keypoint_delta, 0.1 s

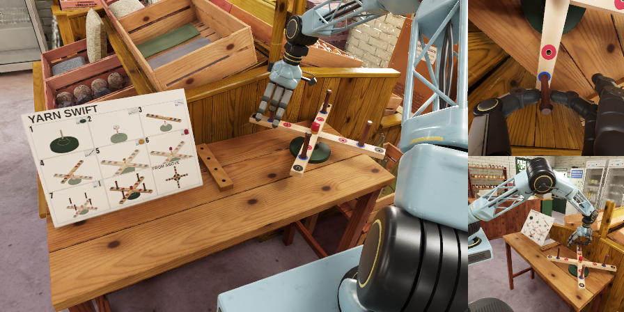R 174 567 1014, -19 98 1, -30 -5 -95, 16, tips 0 -22 157, 30 95 177, 0 18 159, -30 95 177. Base. Camera 705, 4 62 79, 100 -6 0

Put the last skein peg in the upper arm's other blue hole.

R500500500502500505498499494t500498500i500505497m500503500r500505497 B500500500
